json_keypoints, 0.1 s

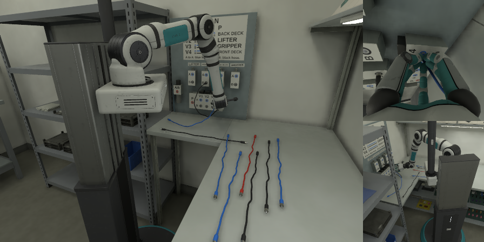R 490 579 144, 17 94 -28, -70 -8 -71, 10, tips 0 -13 147, 12 -4 147, 8 10 146, -8 10 147, -12 -4 147. Base. Camera 224 -713 530, 1 93 -37, 100 -1 -2
{"arm": {"points": [468.9, 465.9, 177.6, 500.2, 580.4, 154.6, 479.4, 578.0, 133.4], "thumb": [0.0, -13.0, 146.9], "index": [12.4, -4.1, 147.1], "middle": [8.4, 9.6, 146.1], "ring": [-7.8, 10.2, 146.6], "little": [-12.4, -4.1, 146.9]}, "base": [0.0, 0.0, 0.000]}

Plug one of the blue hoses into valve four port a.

{"arm": {"points": [470.9, 472.8, 178.9, 500.0, 587.1, 154.5, 486.2, 585.8, 140.2], "thumb": [0.0, -12.6, 146.6], "index": [12.3, -3.6, 147.0], "middle": [-8.6, 6.6, 140.1], "ring": [4.4, 4.0, 140.6], "little": [-11.9, -4.3, 146.9]}, "base": [0.0, 0.1, 0.000]}
